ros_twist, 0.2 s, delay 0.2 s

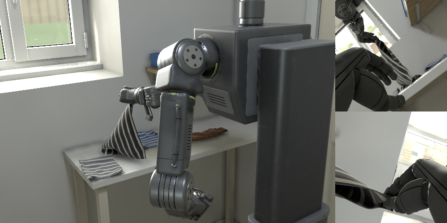R 601 111 1057, 83 -42 -37, 51 84 20, 0, tips 9 37 104, 17 40 105, 1 41 107, -10 38 102, -23 40 92. L 338 91 817, 86 -9 -50, -49 5 -87, 26, tips 12 -20 104, 17 -58 105, 3 -58 105, -11 -59 102, -23 -60 92. Base. Camera -655 707 1420, 82 -50 -29, -53 -85 -3

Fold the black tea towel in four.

right_twist: {linear: {x: 0.000, y: 0.000, z: 0.000}, angular: {x: 0.00, y: 0.00, z: 0.00}}
right_gripper: {position: 0.000}
right_thumb: {thumb_x: 0.000, thumb_y: 0.000, thumb_z: 0.000}
right_index: {index_x: 0.000, index_y: 0.000, index_z: 0.000}
right_middle: {middle_x: 0.000, middle_y: 0.000, middle_z: 0.000}
right_ring: {ring_x: 0.000, ring_y: 0.000, ring_z: 0.000}
right_little: {little_x: 0.000, little_y: 0.000, little_z: 0.000}
left_twist: {linear: {x: 0.000, y: 0.000, z: 0.000}, angular: {x: 0.00, y: 0.00, z: 0.00}}
left_gripper: {position: 0.026}
left_thumb: {thumb_x: 0.000, thumb_y: 0.000, thumb_z: 0.000}
left_index: {index_x: 0.000, index_y: 0.000, index_z: 0.000}
left_middle: {middle_x: 0.000, middle_y: 0.000, middle_z: 0.000}
left_ring: {ring_x: 0.000, ring_y: 0.000, ring_z: 0.000}
left_little: {little_x: 0.000, little_y: 0.000, little_z: 0.000}
cmd_vel: {linear: {x: 0.000, y: 0.000}, angular: {z: 0.00}}
